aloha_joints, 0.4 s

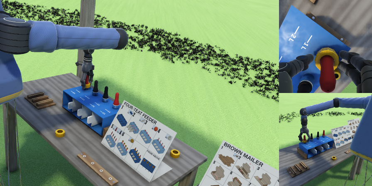R joints 85 16 -102 82 -76 -3 135, 816 5 187, -1 0 -100, 93 36 0, 62, tips 0 -42 177, 15 44 178, -15 43 178. Torso joints 886. Base. Camera -665 -1280 1093, 79 45 -43, 55 -83 14
[1.480, 0.285, -1.779, 1.428, -1.329, -0.054, 2.353, 0.41, 0.000, -0.042, 0.177, 0.015, 0.044, 0.178, -0.015, 0.043, 0.178, 0.886, 0.000, 0.000, 0.000]

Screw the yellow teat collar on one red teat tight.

[1.514, 0.280, -1.828, 1.439, -1.295, -0.018, 2.244, 0.43, 0.000, -0.045, 0.177, 0.015, 0.043, 0.178, -0.015, 0.044, 0.178, 0.882, 0.000, 0.000, 0.000]
